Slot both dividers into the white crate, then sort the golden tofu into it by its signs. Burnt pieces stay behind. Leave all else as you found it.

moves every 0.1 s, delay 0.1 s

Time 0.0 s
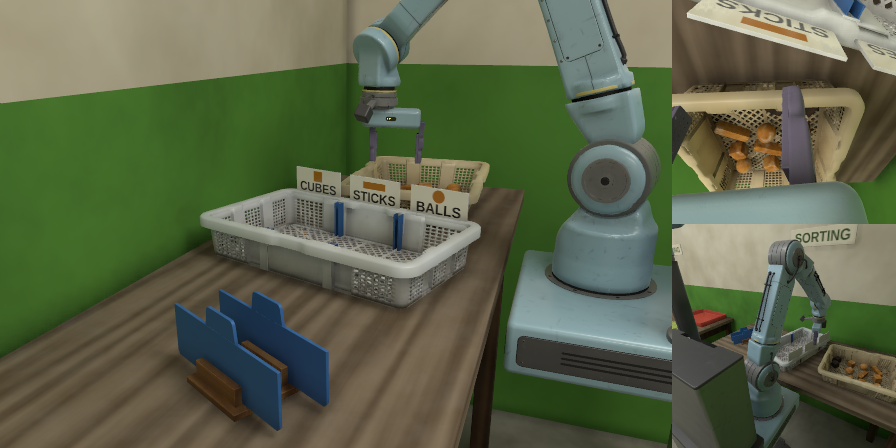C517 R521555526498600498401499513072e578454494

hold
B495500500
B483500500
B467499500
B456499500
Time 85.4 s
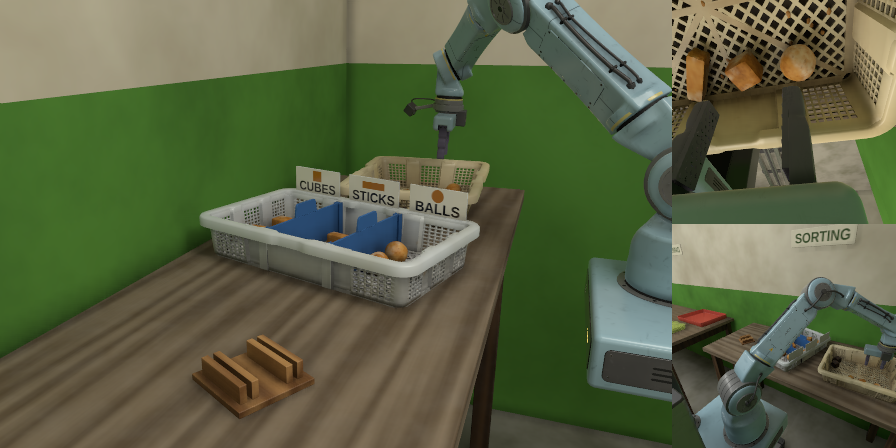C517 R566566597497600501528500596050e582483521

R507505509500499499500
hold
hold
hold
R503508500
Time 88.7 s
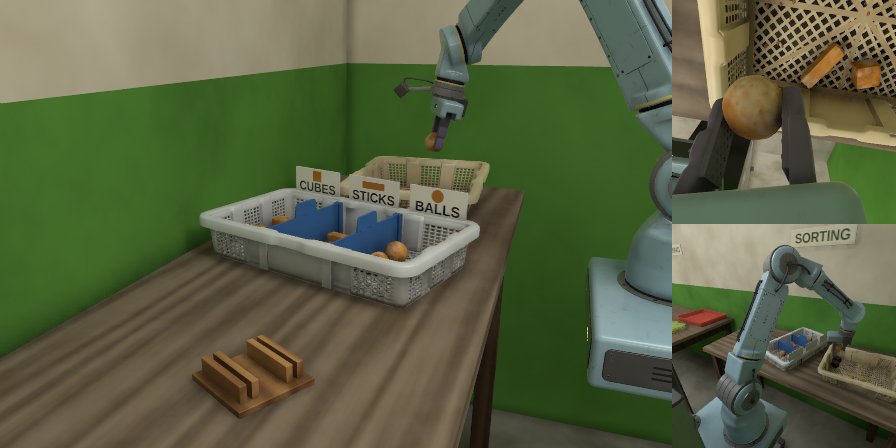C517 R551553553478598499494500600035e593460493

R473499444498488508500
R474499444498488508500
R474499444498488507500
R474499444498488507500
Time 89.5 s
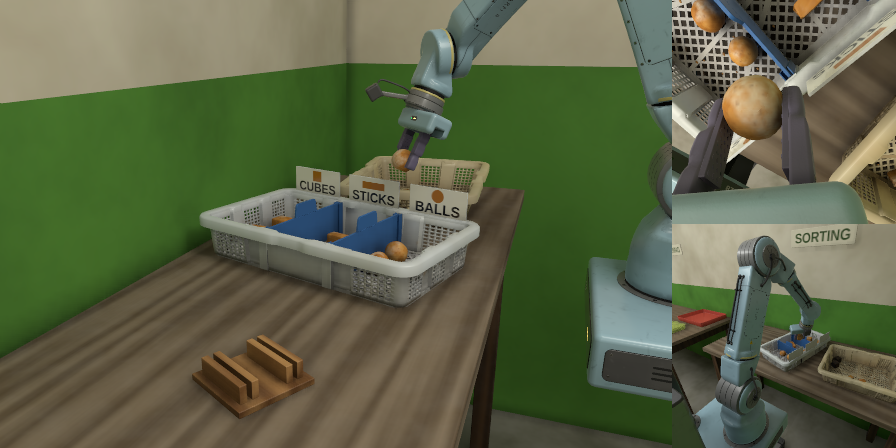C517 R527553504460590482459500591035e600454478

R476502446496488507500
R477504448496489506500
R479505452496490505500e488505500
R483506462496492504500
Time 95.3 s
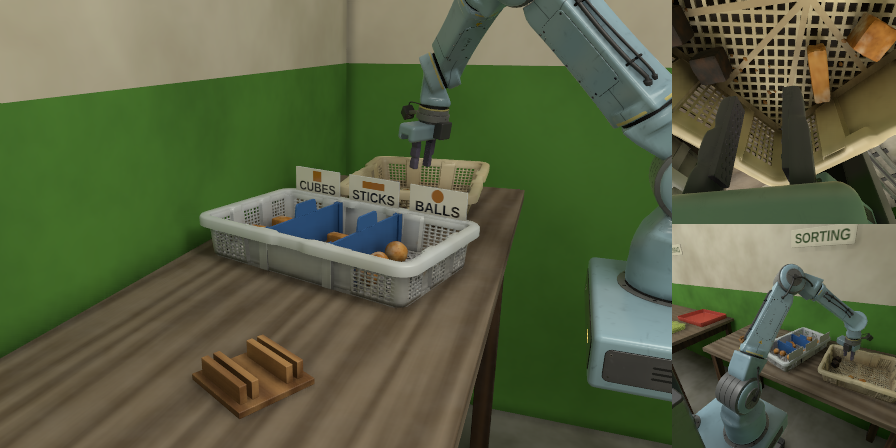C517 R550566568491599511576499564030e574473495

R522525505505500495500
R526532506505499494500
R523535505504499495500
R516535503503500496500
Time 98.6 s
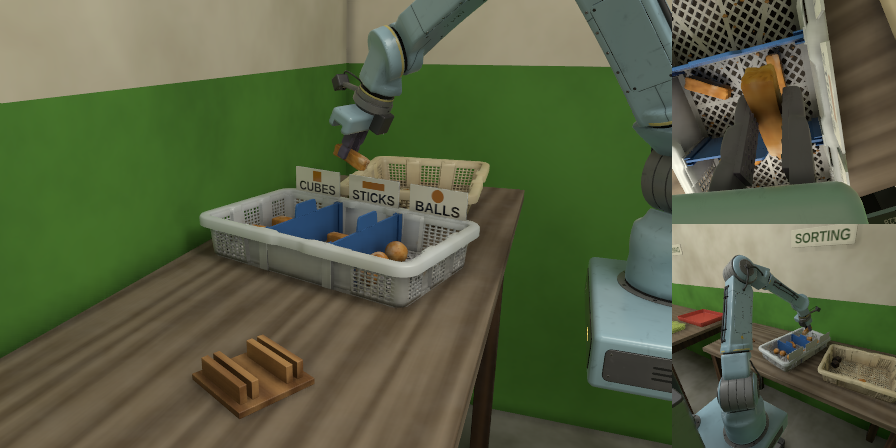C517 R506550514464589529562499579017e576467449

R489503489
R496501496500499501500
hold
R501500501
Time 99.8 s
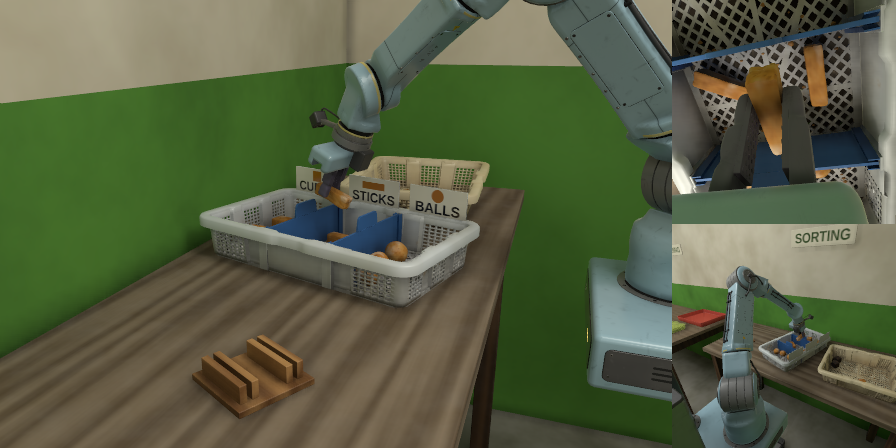C517 R499567506469592524559499581017e565476447

R500540498498500498500
R500532499
R501522500
R500514500500500500508
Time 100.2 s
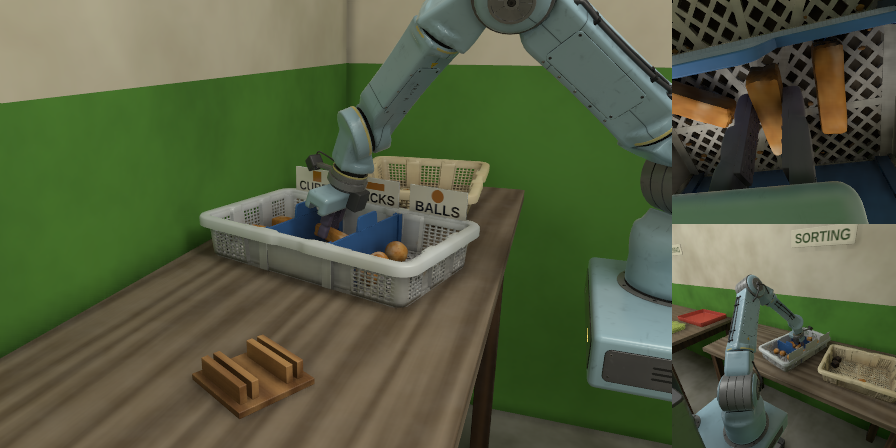C517 R499585505472594520559500581017e557484451

R501505501
R501501501
R501499502
R501499502
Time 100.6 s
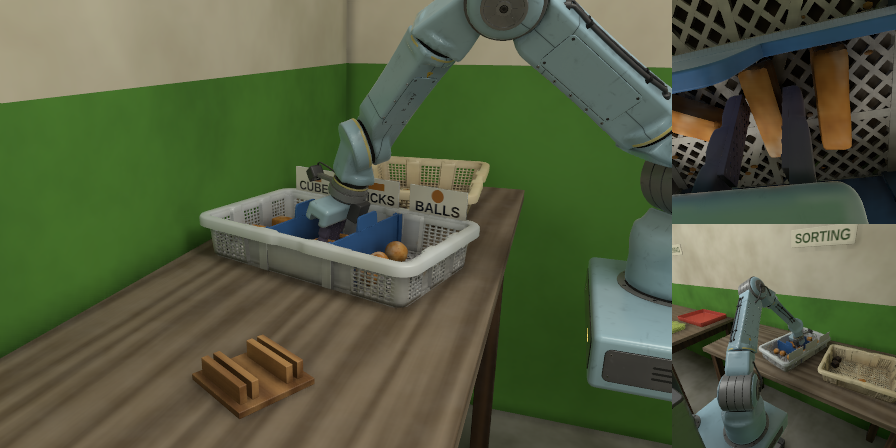C517 R499589505472594520559500581025e556485453

hold
hold
hold
R500490500
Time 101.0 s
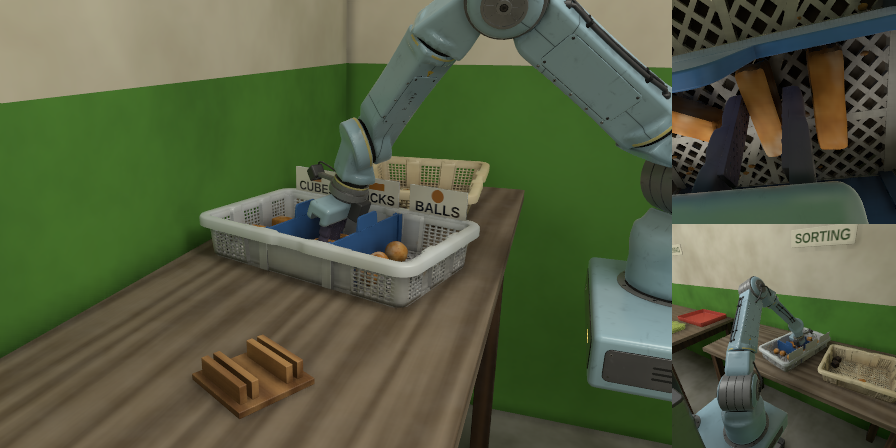C517 R500588506472594520559500581025e556485453

R500478500
R501465501
R503457503e519481494
R509452510500501500500
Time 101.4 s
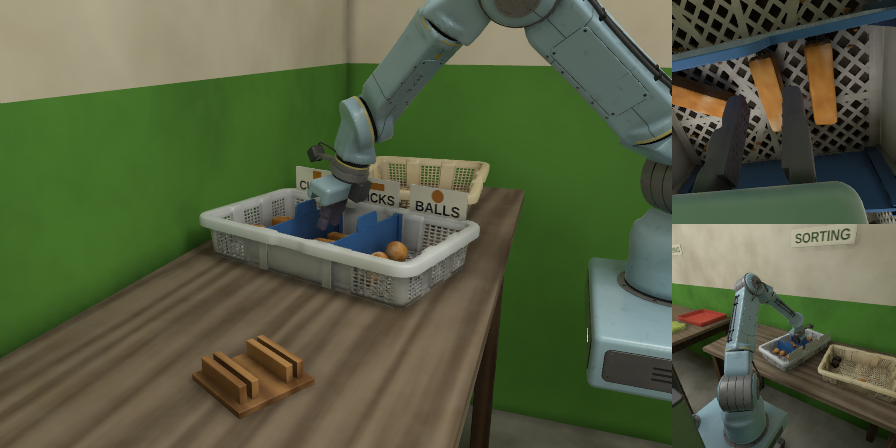C517 R500577506472594520559500581025e559481450

R517453519500503500516
R527463529501508501500
R534477536502513501500
R538489541502516501500
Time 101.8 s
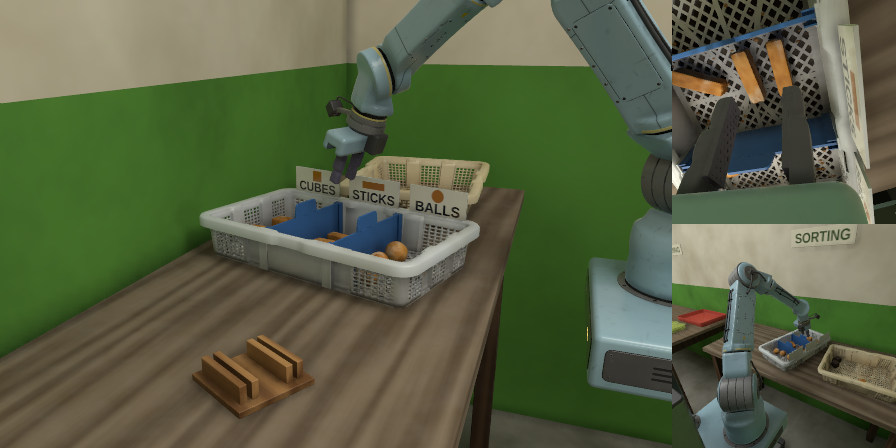C517 R509559516473593523566500575039e569472451

R539497542502516501500
R540500543502516501500
R541500543502516501500e497501512
R540500542502516501500e495502513
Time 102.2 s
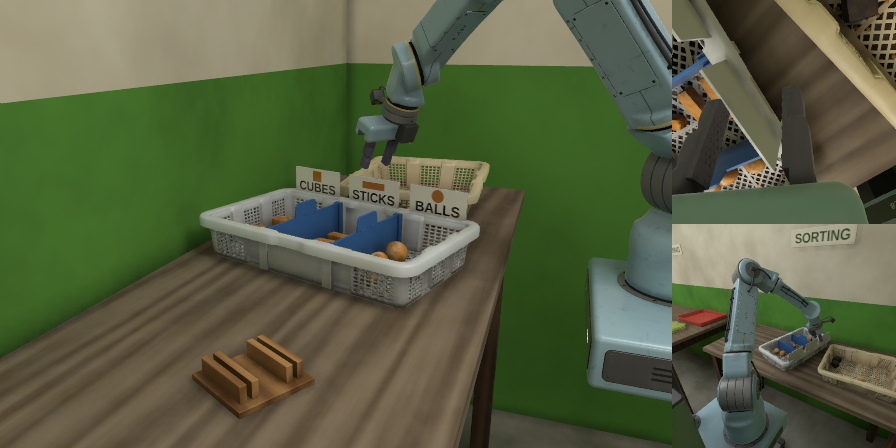C517 R527557534478592532582500557041e572469456

R540501542503516501500e496502517
R541502542503516501500
R541504542502516501500
R540506542502516501500
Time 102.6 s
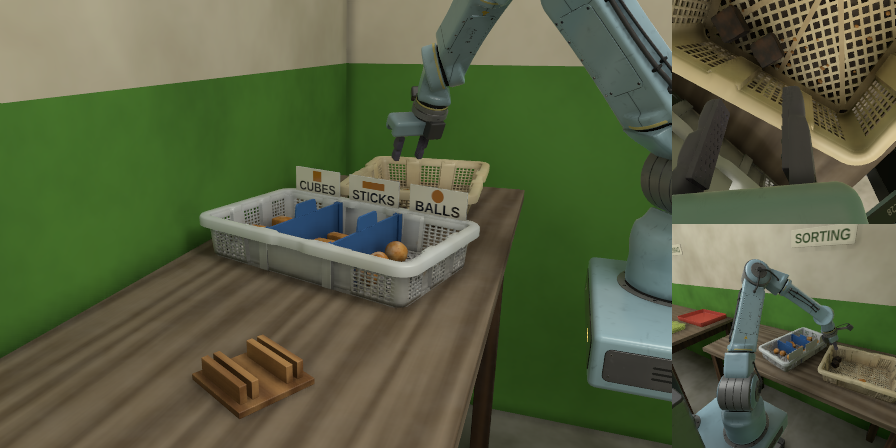C517 R545558553485591540594500535041e571470464

R540508541503515500500
R537510538503514500500
R534511535502514500500
R527511527501511500500
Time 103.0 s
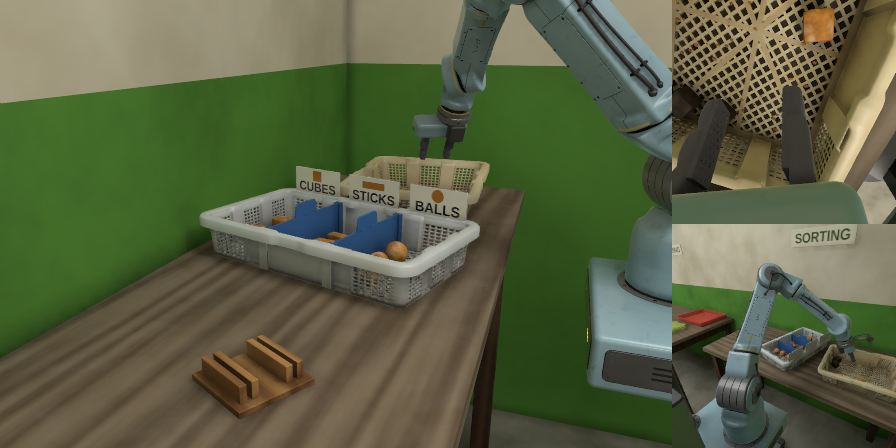C517 R562562570494589545599500513041e568473476

R518508518502507500500
R510504510501504500500
hold
hold
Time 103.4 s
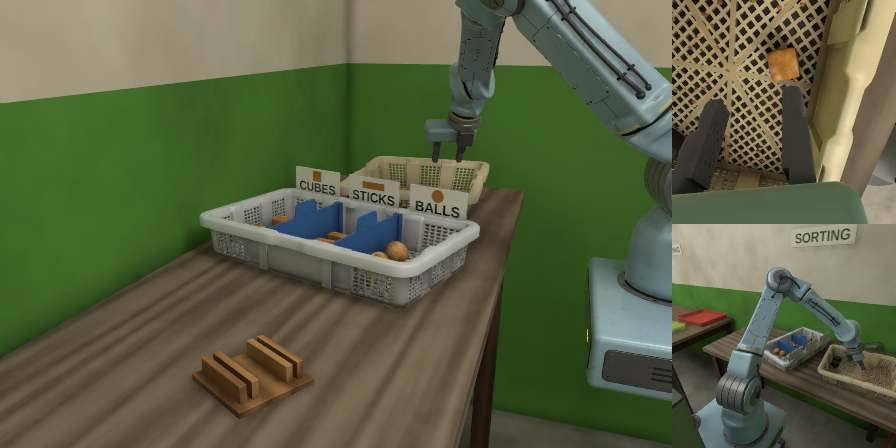C517 R569565577499589547600500503041e565477484

hold
R502507503501500496500
R504515506501500492500
R504523508500500488500
R507528510500501485500e463547503
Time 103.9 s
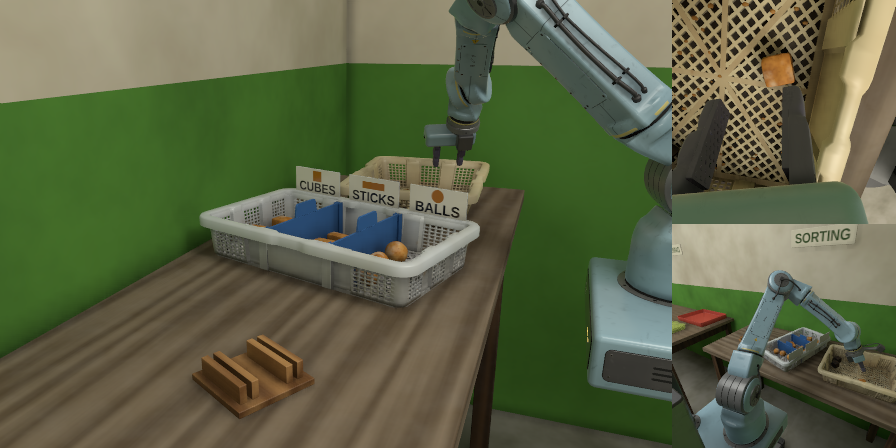C517 R569568578504588547600494503041e561481485

R505533509500501486500e465549504
R503534506501500491500e477538507
R503528503501500496500e488524508
R501521501500500498496e495512507
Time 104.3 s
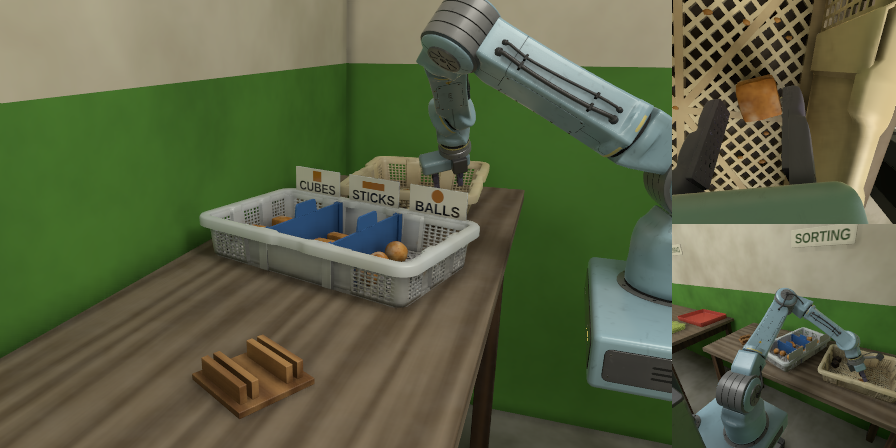C517 R572581582521586547597475502041e548499487

R499511500e498506504
R497504500500500500486
R496500499
hold
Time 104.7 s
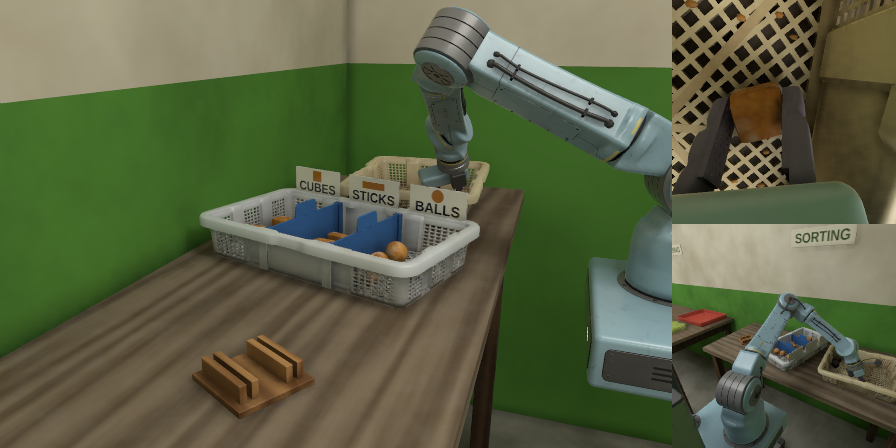C517 R571587582523585547596473502031e546503488

R499500500
hold
hold
hold
R500489500
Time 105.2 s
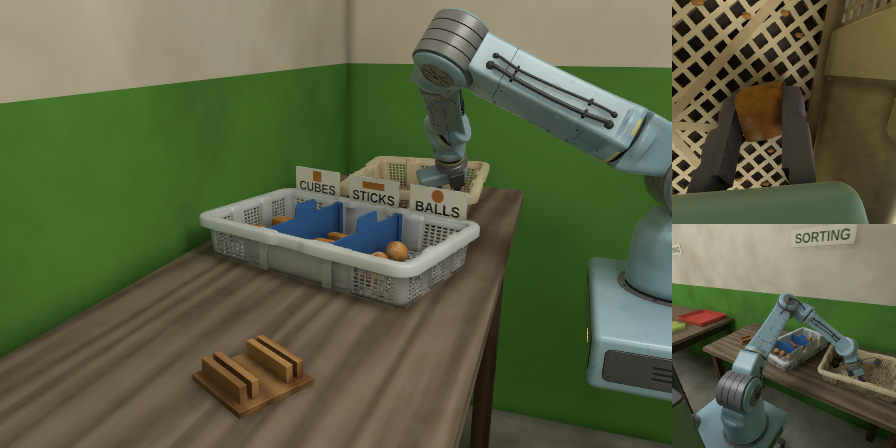C517 R571587582522585548596474502028e546504488

R500476500
R499463499e503489486
R496455498e501491481
R489450493e500491475
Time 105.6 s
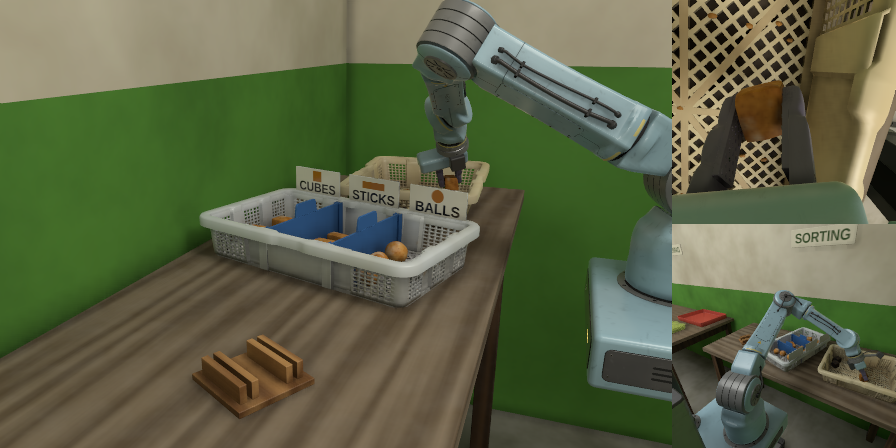C517 R570575582522585548596474502028e547500485

R482450488500498500500e498495472
R474459484501491501500e503488470
R468470481501482502500e513475472
R465479479501477503500
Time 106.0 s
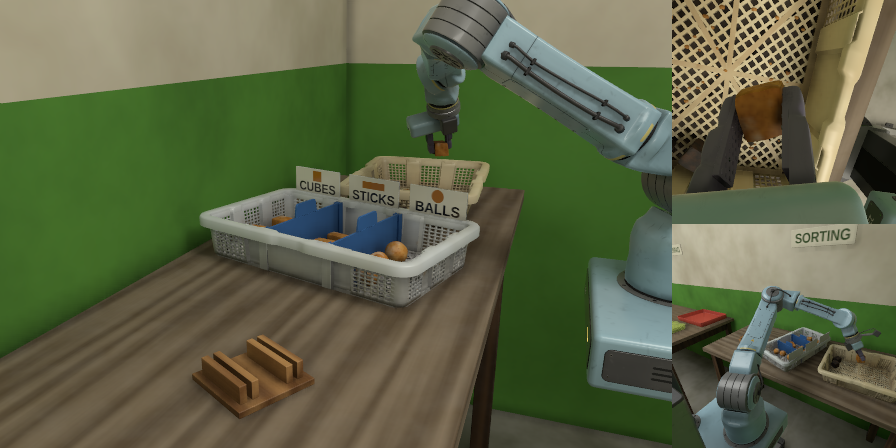C517 R561556576516585550596475511028e548496473

R461486477502475503500
R460493476501475503500
R459497474501474504500
R458498474501474504500e532467500
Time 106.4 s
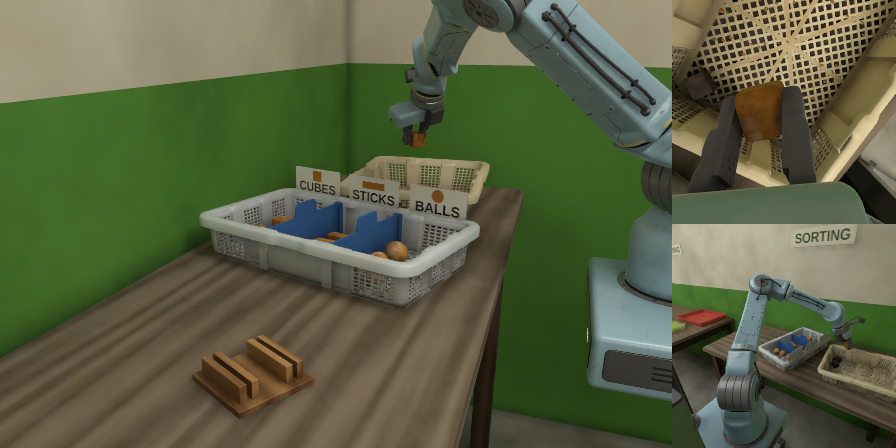C517 R544550566492584553586479546028e557482463

R458499473500474504500
R460499474499475504500
R460499473499475504500
R459499473499474504500
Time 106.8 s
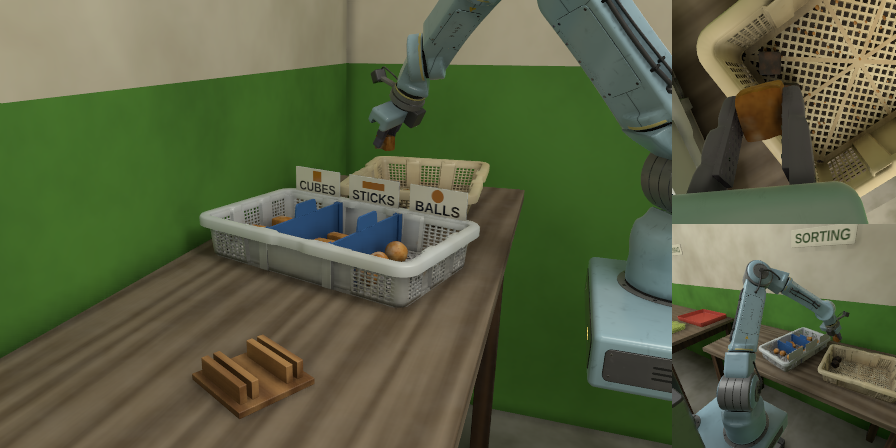C517 R526550554468583545563483576028e570470464

R460499473499474503500
R460499472498474503500
R460500471497474503500
R460500472497474504500
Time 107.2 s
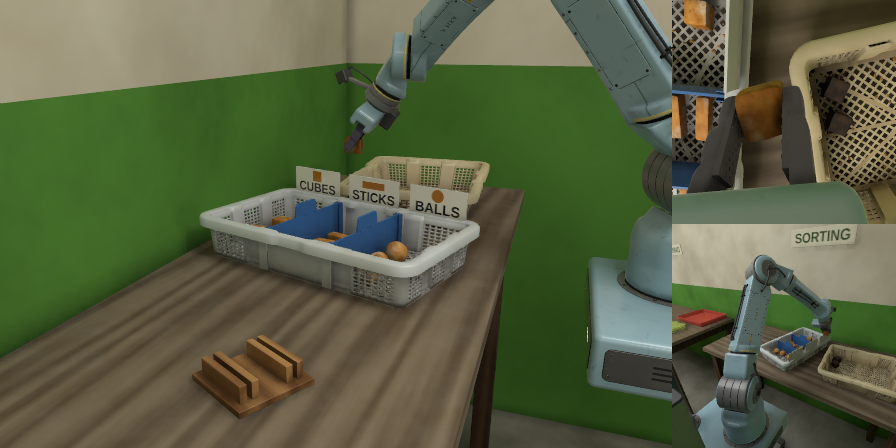C517 R508550542450582527529487595028e576466471

R461500472497475503500
R462500472497475502500
R461501472497474502500
R462501472496474502500
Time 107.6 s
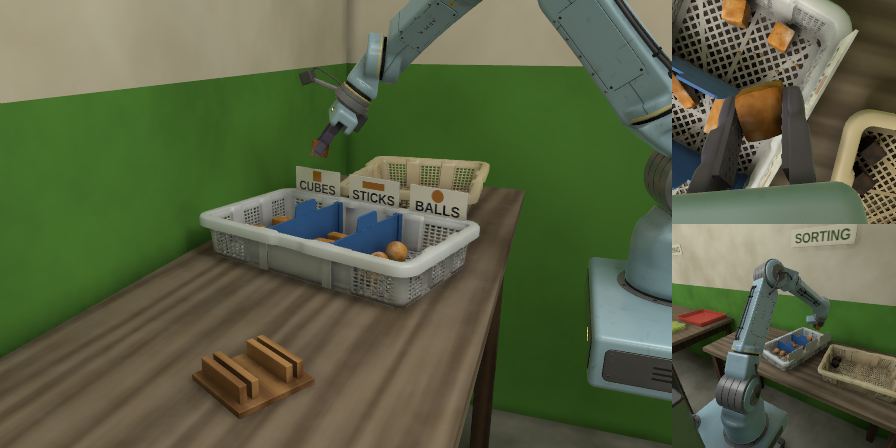C517 R490550529441581502492491599028e573469478

R462502471496474502500
R463503471496475502500
R463504472496474501500
R466505474497476501500
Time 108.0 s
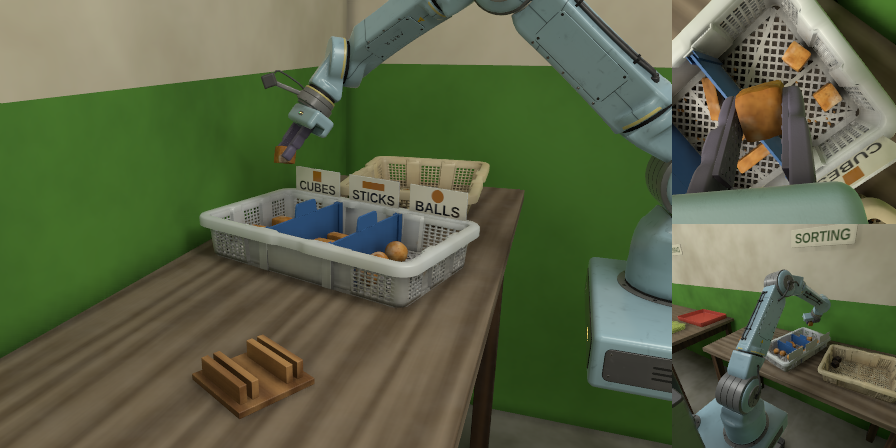C517 R474551517444578474454496589028e565477485

R470505477497479501500
R476505481497483500500
R483505487498487500500
R492502493
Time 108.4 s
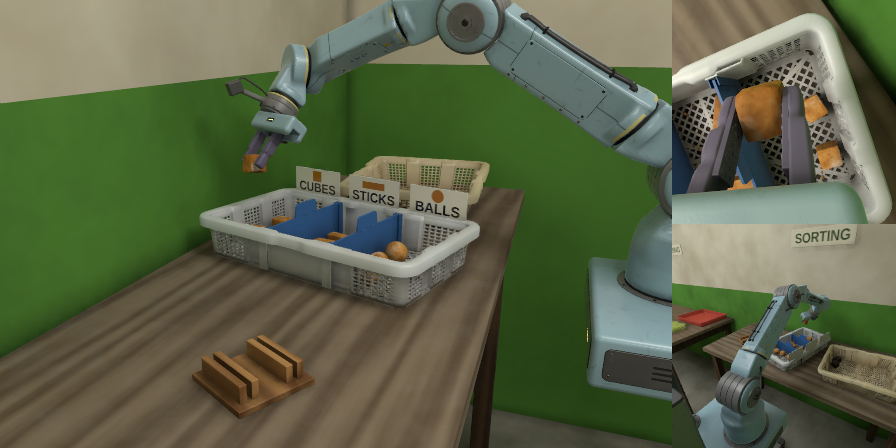C517 R462553507454577455430500571028e554491491

R498500498500498500500
hold
hold
R498509500
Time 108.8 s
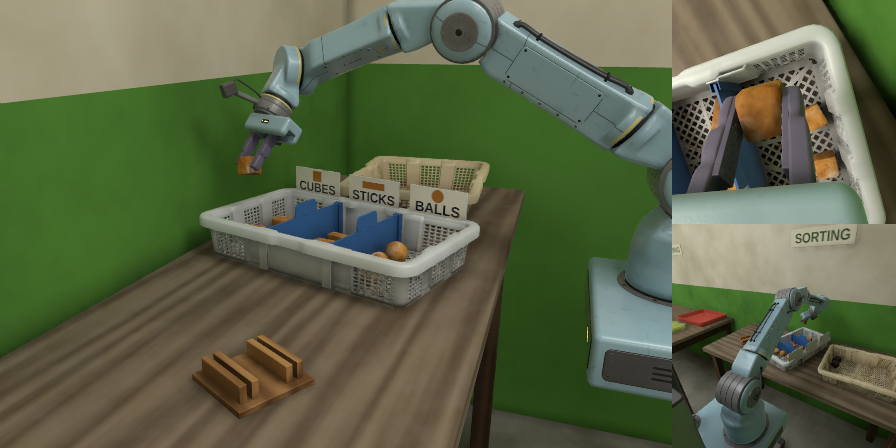C517 R460553506456577453427500568028e552495492

R496519498
R495530497
R495536496
R494542496
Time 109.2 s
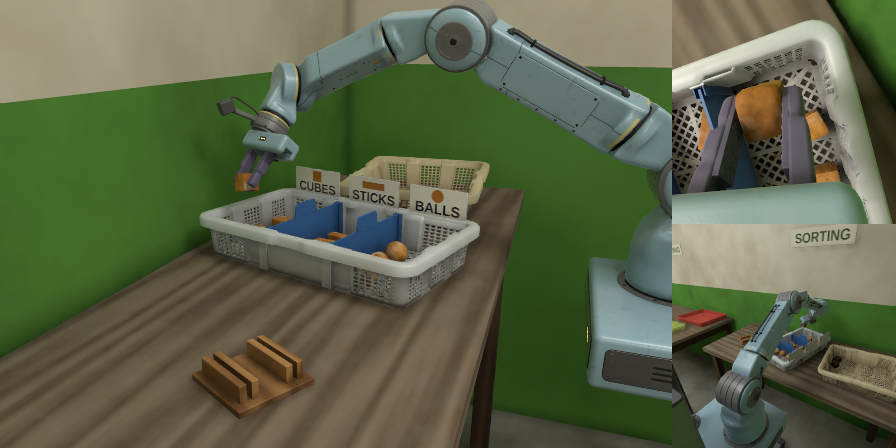C517 R459563505456577454427500568028e550498492

R494543496
R496541498
R498534500
R500525500
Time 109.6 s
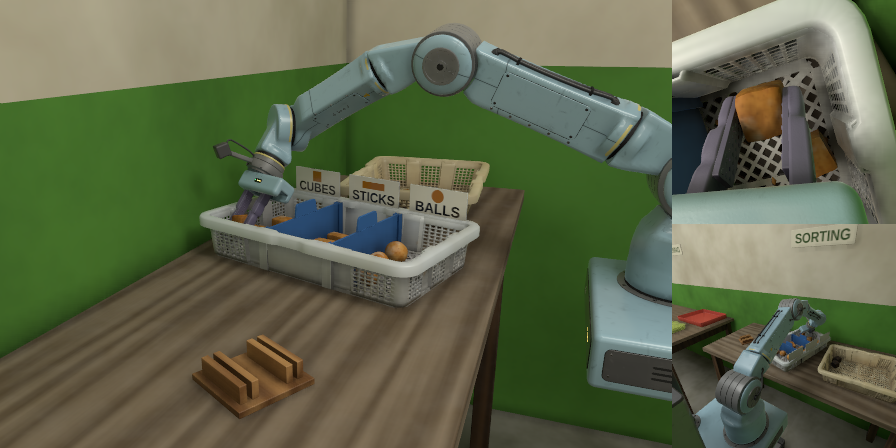C517 R457581504456577453427500568028e546508493

R500517500499500500509
R499508500
R499502501
R499499501
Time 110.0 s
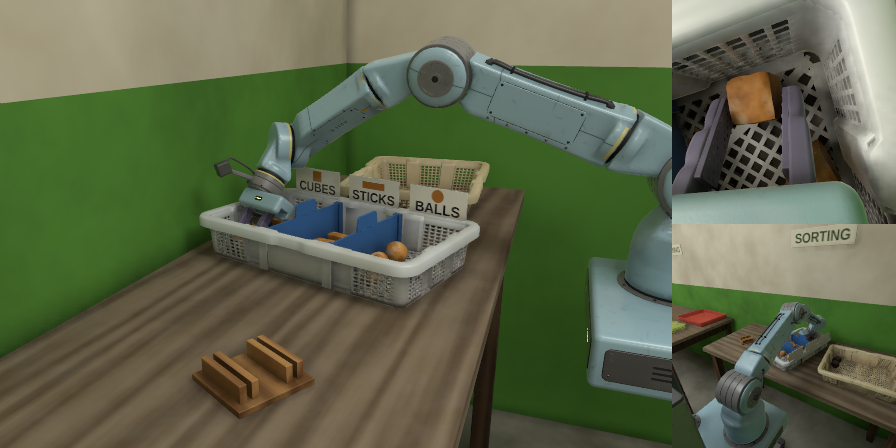C517 R456587504456576453427500568037e544512495

R498500502
hold
hold
hold
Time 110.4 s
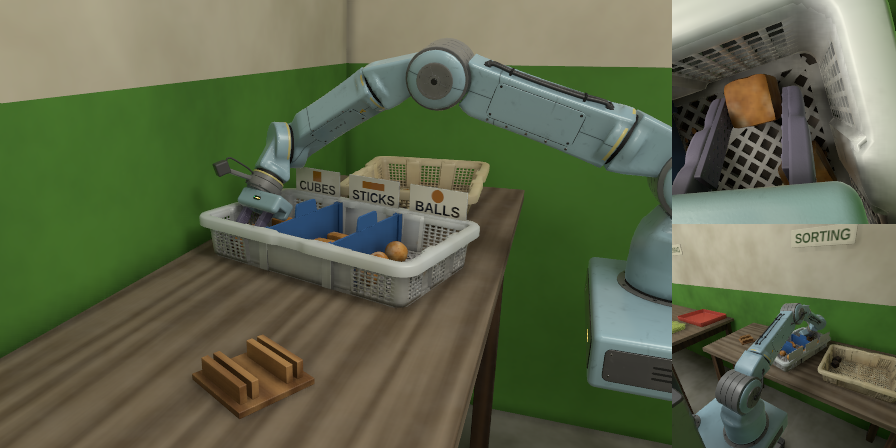C517 R456587505456576453427500568037e544513495

R500490500
R500478500
R500465500
R500456500
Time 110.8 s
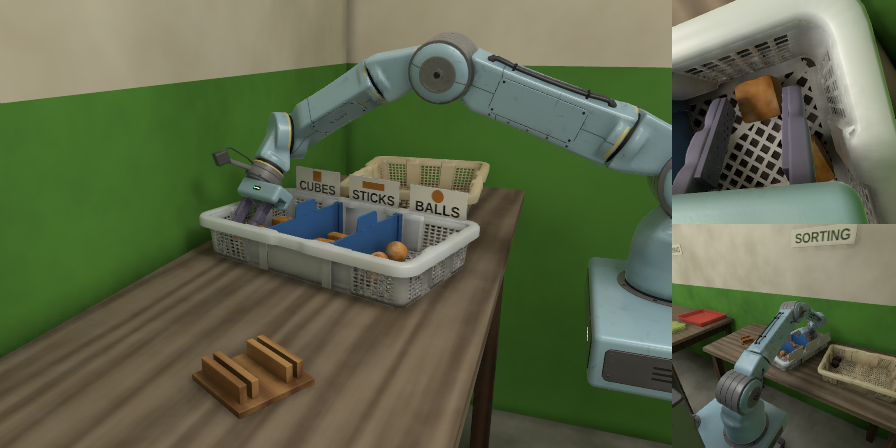C517 R456581505456576453427500568037e545511494

R501448500
R503443499
R507441499
R511443497500501500535
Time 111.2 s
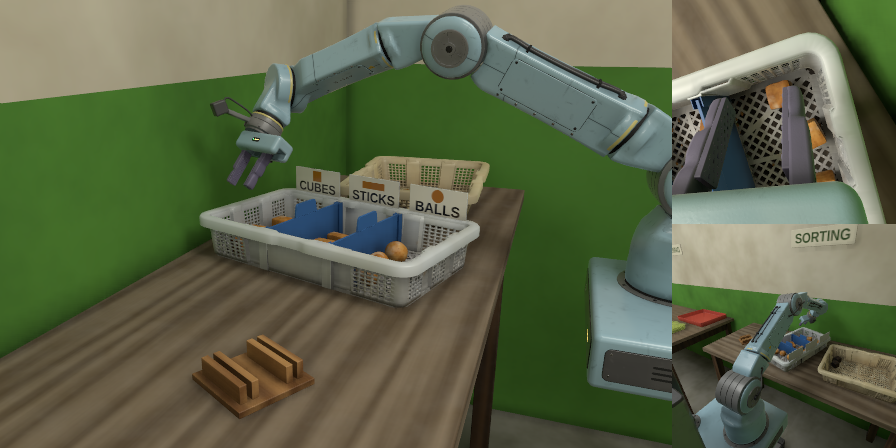C517 R457558505456577453427500569037e549501492

R517454496500508500500
R522464495500515500500
R526474494500520500500e531455468
R527485495500522500500
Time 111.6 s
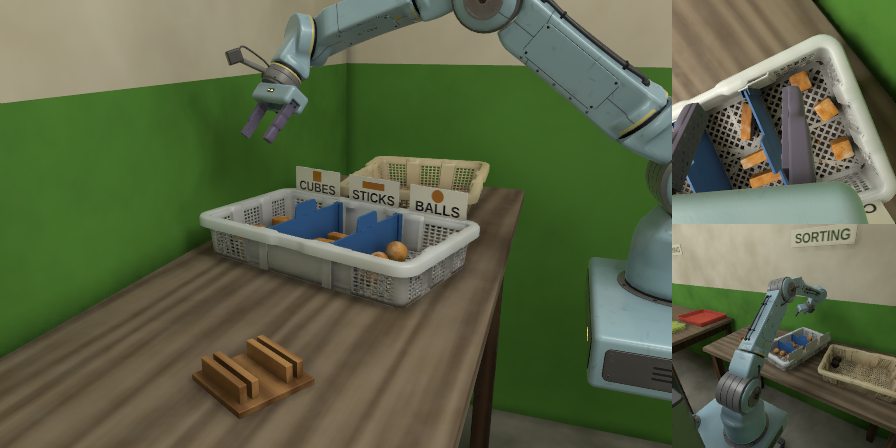C517 R465538503449576461439500579065e559484486

R524493496500519500500
R519497498500514500500
R510501499500508499500
hold
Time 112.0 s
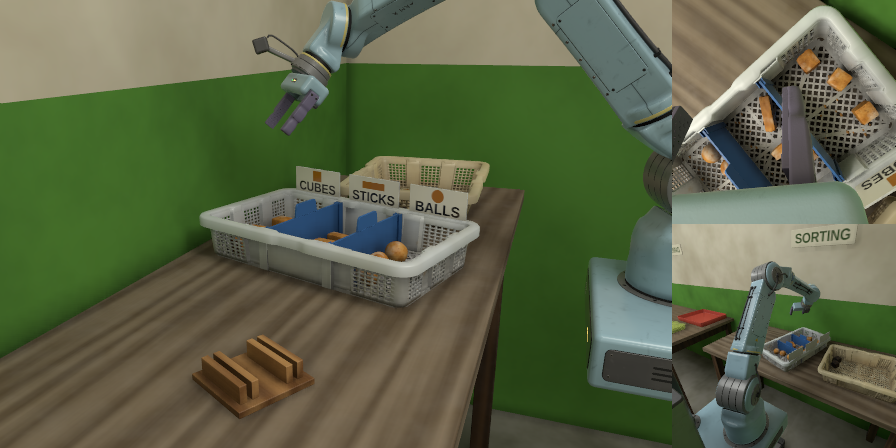C517 R474535501440576475461500592072e570470475

R500500500
hold
hold
hold
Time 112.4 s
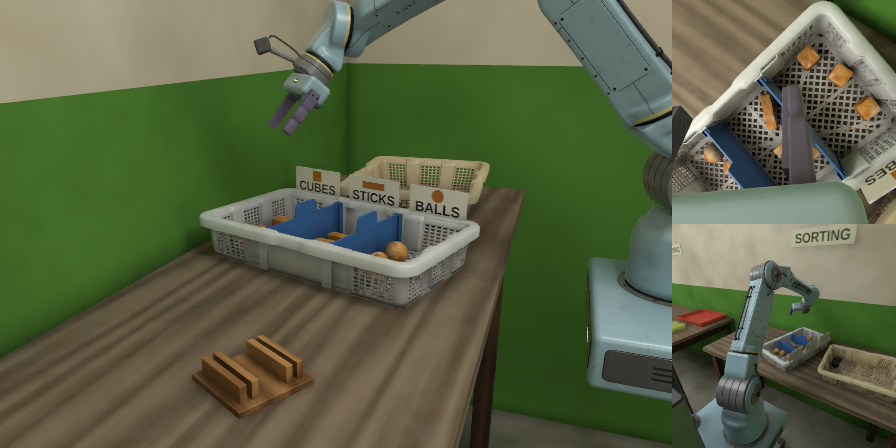C517 R475535501441577475462500593072e571470474

hold
hold
hold
hold
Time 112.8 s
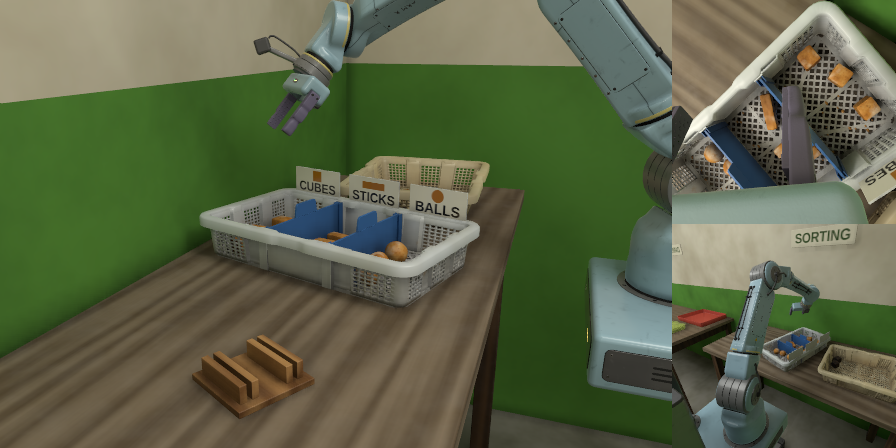C517 R475536501441577475462500592072e571470474

done
